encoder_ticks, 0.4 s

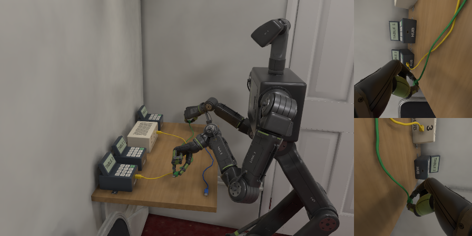R joints -9 14 29 117 7 -61 -47, 393 -508 45, 13 -69 -71, 98 20 -1, 4, tips 16 32 124, 17 58 126, 7 45 62, -10 42 56, -22 41 51. L joints 18 17 -55 123 -30 -104 9, 405 134 69, 24 66 -71, -94 35 0, 4, tips 15 -33 124, 16 -58 126, 7 -45 62, -10 -42 56, -22 -42 51. Torso joints 436. Base. Camera 297 1283 757, 9 -93 -36, -99 -10 1
1951,2204,2379,3380,2125,1357,1513,4,16,32,124,17,58,126,7,45,62,-10,42,56,-22,41,51,2254,2243,1417,3444,1703,865,2146,4,15,-33,124,16,-58,126,7,-45,62,-10,-42,56,-22,-42,51,436,0,0,2048

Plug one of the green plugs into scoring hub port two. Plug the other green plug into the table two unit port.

1941,2232,2392,3374,2217,1368,1447,0,18,48,120,19,43,120,7,45,62,-10,42,56,-21,41,51,2281,2216,1392,3429,1724,887,2116,0,17,-48,119,19,-41,120,7,-45,62,-10,-42,56,-22,-42,52,436,0,0,2048
